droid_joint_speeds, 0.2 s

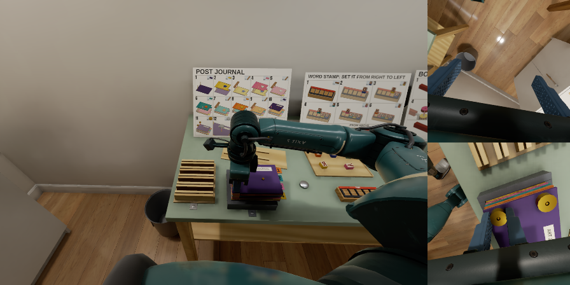R joints 57 54 -68 121 -109 95 2, 375 -213 92, 0 -1 -100, 87 -49 0, 23. L joints 0 125 27 111 -47 98 -147, 320 329 415, 0 0 -100, 0 100 0, 110. Torso joints 406. Base. Head -22 42. Camera 106 -32 541, 69 -28 -67, -37 -93 0

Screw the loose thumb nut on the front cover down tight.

[-0.17, -0.05, 0.20, 0.00, -0.08, 0.11, 2.08, 1.00, -0.01, 0.01, 0.00, -0.01, 0.00, 0.00, 0.00, 0.00, -0.001, 0.000, 0.000, 0.00, 0.00, 0.00]
